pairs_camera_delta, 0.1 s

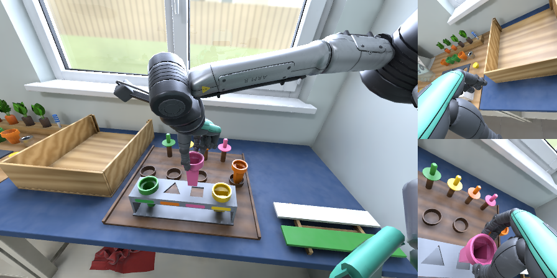R -37 45 386, -7 84 53, 38 -47 80, 46, tips 15 13 124, 24 75 125, 7 75 125, -10 42 56, -22 42 51. L -485 48 232, -6 85 52, 42 50 -76, 96, tips 15 12 123, 21 -106 124, 4 -106 125, -13 -107 122, -28 -104 102. Base. Head -25 24. Camera 452, 6 -85 -52

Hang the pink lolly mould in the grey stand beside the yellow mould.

R: position x=+11 y=+10 z=-4 rotation rx=-0.1 ry=+1.6 rz=+0.2 grip=-15 thumb thumb_x=+1 thumb_y=+14 thumb_z=-2 index index_x=-1 index_y=-7 index_z=-1 middle middle_x=+0 middle_y=-8 middle_z=-2 ring ring_x=+0 ring_y=-1 ring_z=+1 little little_x=+1 little_y=+0 little_z=+0 | L: position x=+0 y=+0 z=+0 rotation rx=+0.0 ry=+0.0 rz=+0.0 | base forward=+0 left=+0 turn_left=+0.0 | head pan=+0.1 tilt=+0.1
